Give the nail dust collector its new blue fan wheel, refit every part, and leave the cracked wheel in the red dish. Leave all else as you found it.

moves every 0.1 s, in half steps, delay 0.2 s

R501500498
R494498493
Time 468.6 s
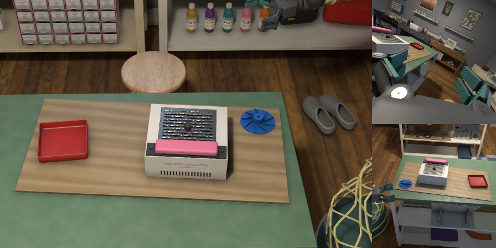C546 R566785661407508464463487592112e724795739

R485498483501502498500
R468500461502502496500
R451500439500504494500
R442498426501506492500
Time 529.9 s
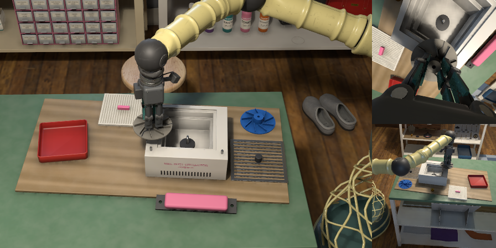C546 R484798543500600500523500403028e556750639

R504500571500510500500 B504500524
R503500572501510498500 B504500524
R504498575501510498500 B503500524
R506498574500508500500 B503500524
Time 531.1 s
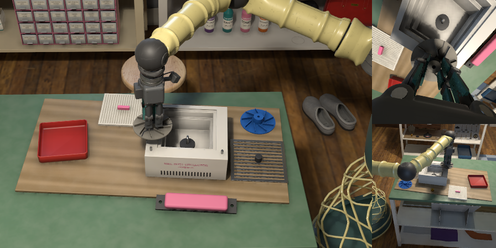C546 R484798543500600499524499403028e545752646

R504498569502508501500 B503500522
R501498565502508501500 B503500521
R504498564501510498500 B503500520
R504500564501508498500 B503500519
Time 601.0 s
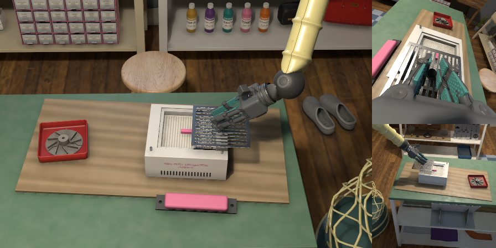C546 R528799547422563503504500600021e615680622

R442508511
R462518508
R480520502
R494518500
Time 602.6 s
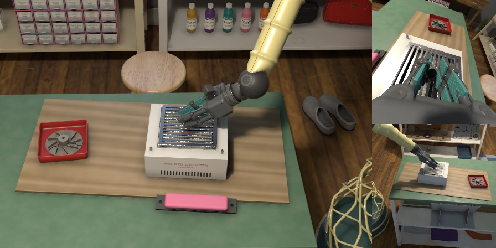C546 R510804551424565504504498600021e608686621

R494506498
R494504493499500502500
R498506495496500505500
R501508498495500507500
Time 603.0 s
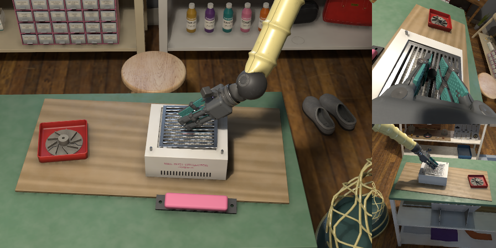C546 R510805550425566506504496600021e607687619

R502510501496500505500
R503510499496500505500e494506504
R503506499e499502502
Re501500498
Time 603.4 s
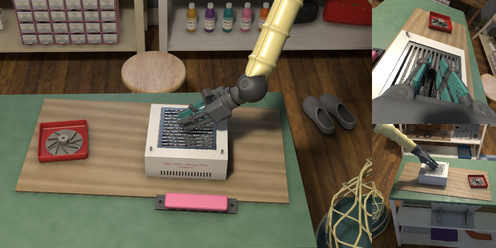C546 R509807550423563504504499600021e605689621

hold
hold
R501502498501500498521
hold
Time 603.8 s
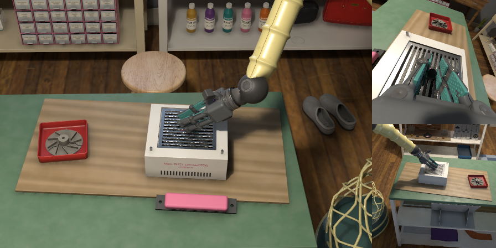C546 R510807550422562503504500600021e606689621

R500502500
hold
R499494502
R499484502
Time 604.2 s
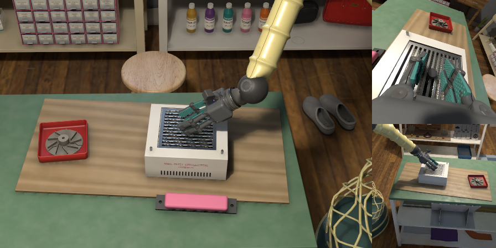C546 R510807550422563504504500600042e606689621

R500472500
R502466496
R502472484500500500534
R505480461
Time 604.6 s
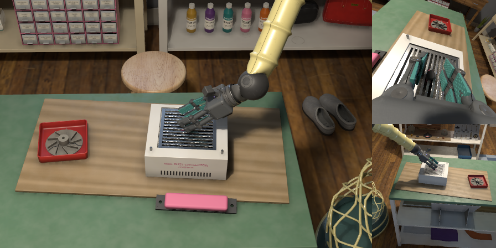C546 R510801549422563503504500600042e608686621

R508490434e502496449
R511496414e496502429
R512498403499500502500e494508424
R513502399
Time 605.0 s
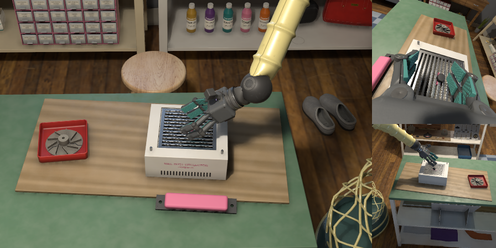C546 R511799536422563504504500600076e609686611

R513508399
R512516401
R510532407499500502500
R510552411e466552434
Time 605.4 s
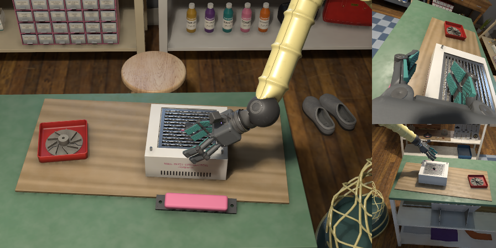C546 R514802512422562504505500600076e606690594

R510562428e452566459
R506568453e441574487
R502560473e448566500
R501544487e468544498
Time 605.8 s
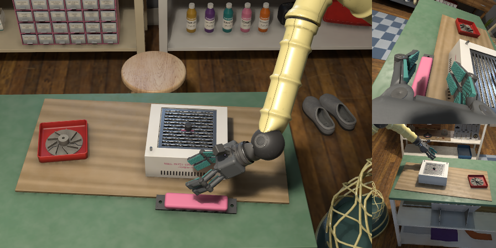C546 R516816498422562504505500600076e597703584

R502524494
R500508500
R499502502
R499500502
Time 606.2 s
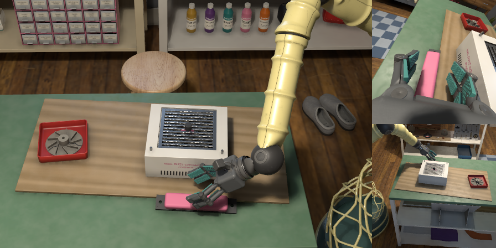C546 R516821497422562504505500600076e592710584

hold
hold
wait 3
R501502498506500502486e496508494
R500506496513500501500e490518492
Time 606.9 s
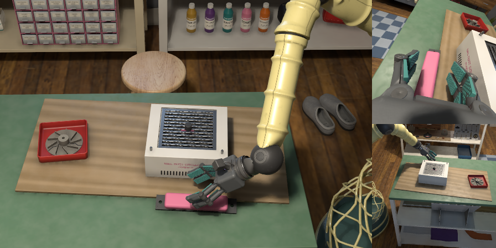C546 R516821497422562503505500600076e592709584

R499516493520500499500e485532485
R499524491524500499500e478544480
R501534492522500500500e471554486
R500534496515500500500e470554499
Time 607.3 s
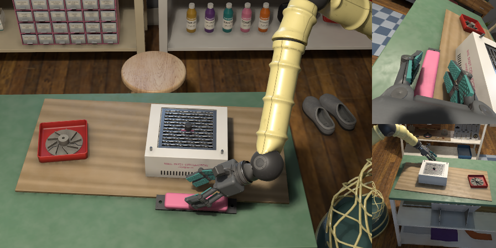C546 R516824496422561512504486599062e589716581

R499526497e475544509
R498516499e481532510
Re491516507
R503502499
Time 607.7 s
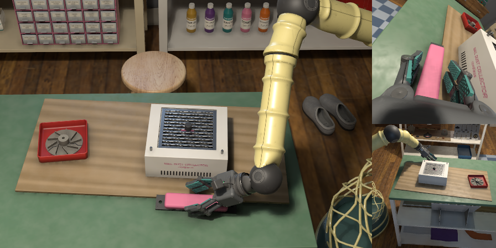C546 R516830495422560516504480598062e583726582

hold
R500500500500500500472
hold
hold
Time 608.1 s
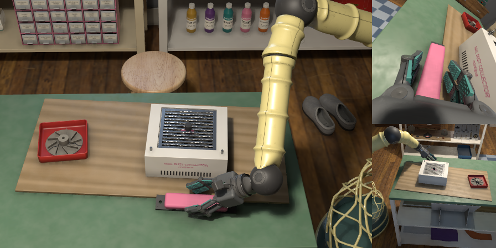C546 R516830495422560516504480598056e583726582

hold
hold
hold
R501494503491500501500
R501486507482500501500
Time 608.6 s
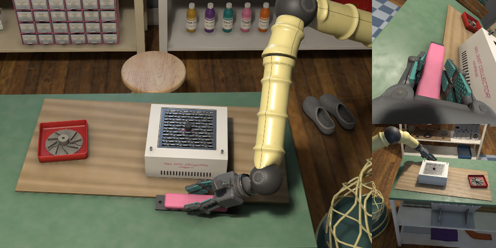C546 R516830495422560515504480598045e583726582

R500478511474500500500
R500474511471500501500
R500472504480500501500
R501466503
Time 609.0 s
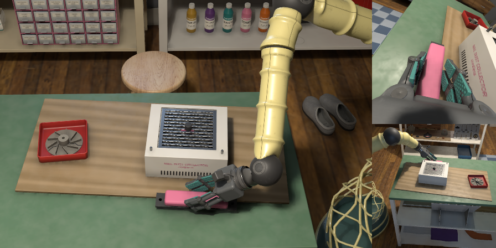C546 R516826497421561505505497600045e582725593

R498446510
R497428523
R493420543
R489422558
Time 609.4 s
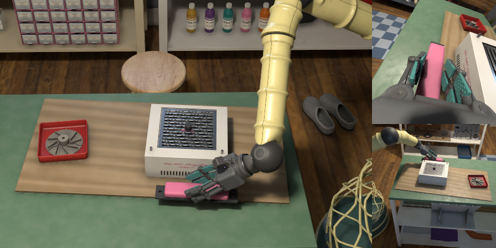C546 R515812501421562503504500600045e584719599

R485434574
R483452584
R482472588
R482488586
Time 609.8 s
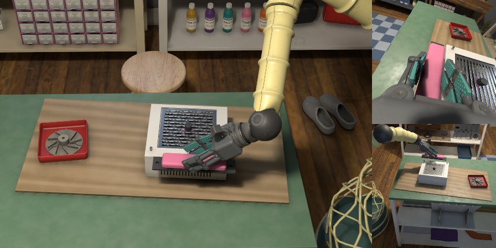C546 R512800515421562503504500600045e588710616

R486496576e513488559
R488498560e512490544
R493502534e505500526
R496506516
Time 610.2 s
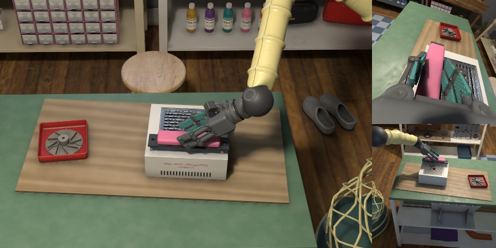C546 R509799533421562503504501600045e591708630

R498506504
hold
hold
hold
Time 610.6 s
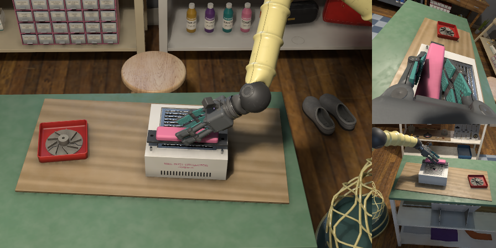C546 R509800534421562503505500600045e591708632

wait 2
R502500479
R503502462
R502504464
R500506474
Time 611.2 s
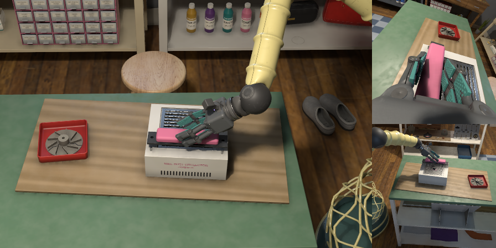C546 R509800530421562503505500600045e590709628

R501506487500498500500
R500508496
R501512498
R501518498
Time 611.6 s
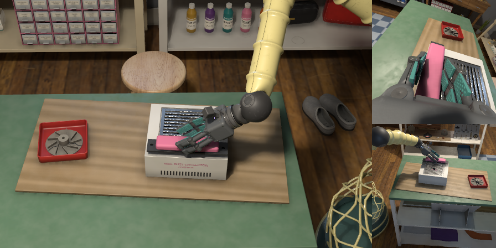C546 R509802526421562503504500600045e589710625

R503522499
R503514499
hold
R504504502
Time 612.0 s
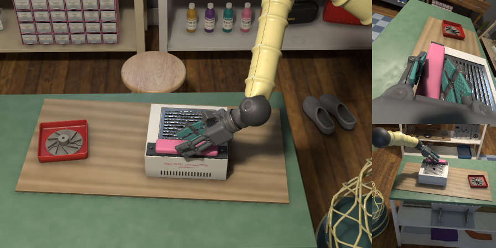C546 R508805526421561503504500600045e588712624

hold
hold
R502504501501500498521
hold
hold
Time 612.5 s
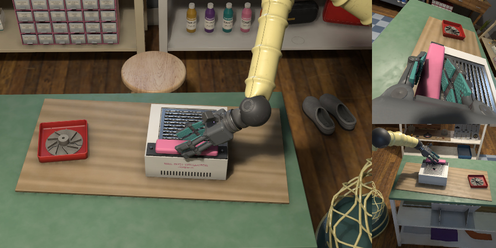C546 R509805526421562503504500600059e588712624

hold
R502494501
R502482501
R502462501
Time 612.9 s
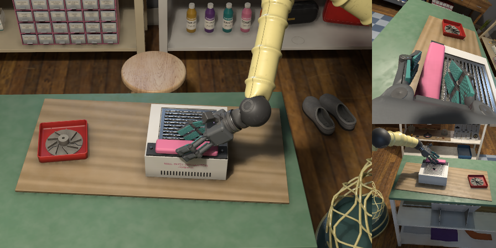C546 R509805526421562503504500600066e588712624

R503442499
R516430502500500500524
R536432508499500497500
R557442515500500496500
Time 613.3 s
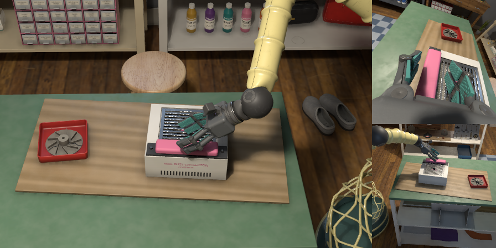C546 R510794526421562503504500600067e592706627

R577452518500500496500
R587466520500500496500
R585482520
R569496517502502496500
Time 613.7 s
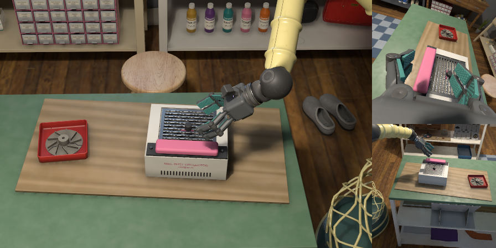C546 R526783530423564502503501600090e600697634

R545500512
R526500506
R510502502501500498500
hold
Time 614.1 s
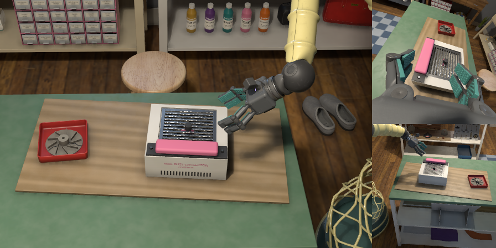C546 R537782533424565503504500600090e605693637

hold
hold
hold
hold
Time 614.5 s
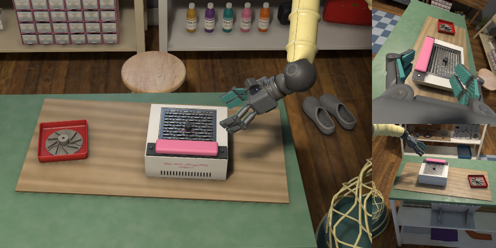C546 R537782533424565503504500600090e604693637

hold
hold
hold
hold
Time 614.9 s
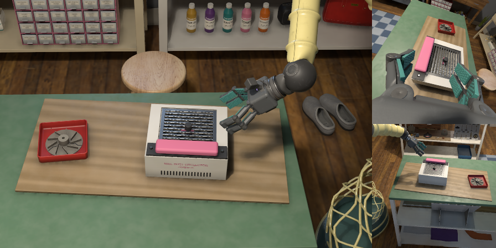C546 R537782533425566503504500600090e604693637

hold
hold
hold
hold
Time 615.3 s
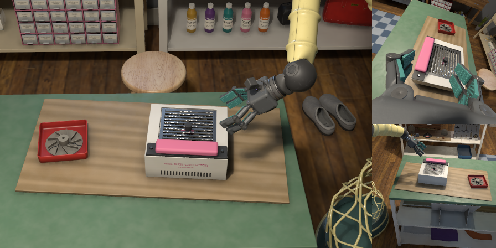C546 R537782533425566503504500600090e604693637

done
